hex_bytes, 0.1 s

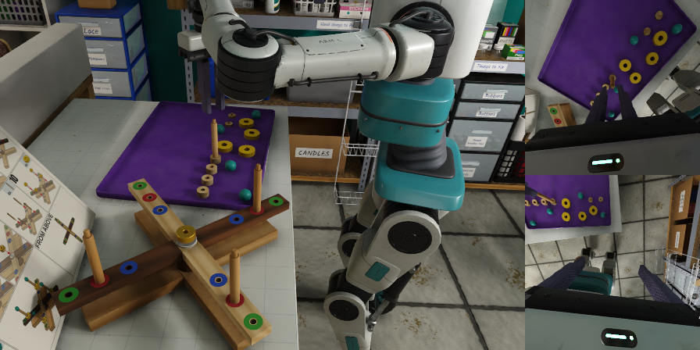R 163 221 1121, 0 100 0, 30 0 96, 128. L -97 413 860, 0 100 -1, 78 0 62, 25. Base. Camera 568, 2 57 82, 100 -3 0

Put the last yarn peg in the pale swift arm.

8008008008008008000007F77FD80B800800800CEF800800800
